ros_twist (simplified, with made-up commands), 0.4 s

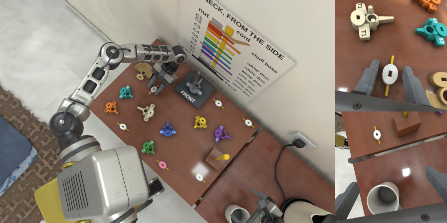R 438 -322 183, -10 42 -90, 97 23 -1, 110. L 399 281 18, -71 -15 -69, -21 98 0, 40. Base. Camera 263 -67 1117, 12 19 -97, 86 -52 0

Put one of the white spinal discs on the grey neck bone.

right_twist: {linear: {x: 0.000, y: 0.000, z: 0.000}, angular: {x: 0.00, y: 0.00, z: 0.00}}
right_gripper: {position: 0.110}
left_twist: {linear: {x: 0.000, y: 0.000, z: -0.003}, angular: {x: 0.00, y: 0.01, z: 0.00}}
left_gripper: {position: 0.011}
cmd_vel: {linear: {x: 0.000, y: 0.000}, angular: {z: 0.000}}
